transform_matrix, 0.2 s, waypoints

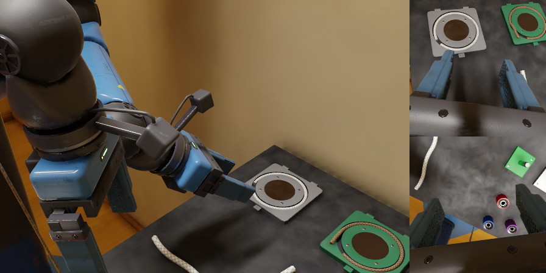R 483 73 225, 10 9 -99, 74 -68 1, 94. L 396 319 119, 17 76 -63, 97 -22 0, 60. Camera 801 -30 575, -67 48 -57, 59 81 -1
right matrix: 0.670 0.736 0.100 0.483 0.730 -0.677 0.095 0.073 0.137 0.009 -0.990 0.225; gripper: 0.094
left matrix: 0.143 0.975 0.171 0.396 0.615 -0.223 0.756 0.319 0.775 -0.003 -0.632 0.119; gripper: 0.060

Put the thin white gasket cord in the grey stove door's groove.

done
